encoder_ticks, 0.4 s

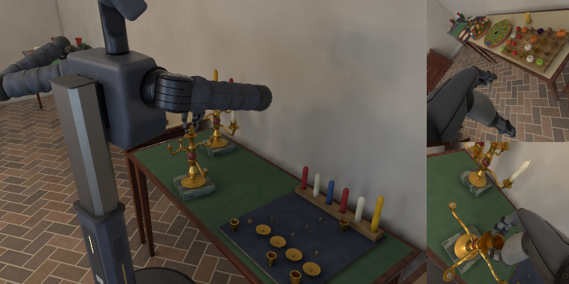R joints 75 17 -94 132 46 -104 110, 347 4 293, -13 2 -99, 99 0 -13, 24, tips 15 25 124, 24 64 125, 6 66 125, -10 43 56, -22 42 51. L joints 103 140 -83 133 68 -81 42, 199 579 423, 0 0 -100, -62 -78 0, 96, tips 15 12 123, 21 -106 124, 4 -106 125, -13 -107 122, -28 -104 102. Torso joints 811. Camera -570 -929 889, 67 59 -45, 65 -76 -3
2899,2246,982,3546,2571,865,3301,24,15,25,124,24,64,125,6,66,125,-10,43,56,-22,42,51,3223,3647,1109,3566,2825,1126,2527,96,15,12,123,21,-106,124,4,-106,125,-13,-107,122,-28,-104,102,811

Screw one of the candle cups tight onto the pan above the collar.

2901,2253,978,3548,2567,879,3279,25,14,25,124,24,65,125,6,67,125,-10,43,56,-21,42,51,3223,3646,1109,3567,2825,1125,2528,96,15,12,123,21,-106,124,4,-106,125,-13,-107,122,-28,-104,102,811
